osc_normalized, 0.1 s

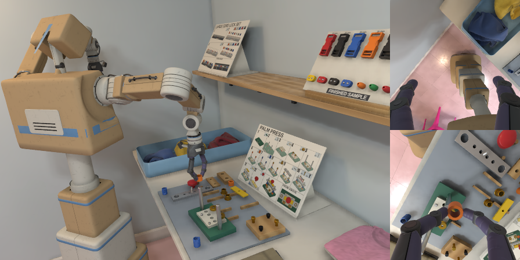R 122 -523 938, 1 0 -100, 98 -22 1, 22, tips 0 -19 146, 0 20 146. L 376 159 1252, 0 0 -100, 0 -100 0, 126, tips 0 75 146, 0 -74 147. Base. Camera -887 -1043 1497, 85 43 -30, 42 -90 -10

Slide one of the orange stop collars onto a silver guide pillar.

[-0.025, -0.009, -0.026, -0.002, -0.004, -0.088, 0.88, 0.000, 0.000, 0.000, 0.000, 0.000, 0.000, 0.002, 0.000, -0.001, 0.000, 0.000, 0.000, -1.00, 0.000, 0.000, 0.000, 0.000, 0.000, 0.000, 0.000, 0.000, 0.000]
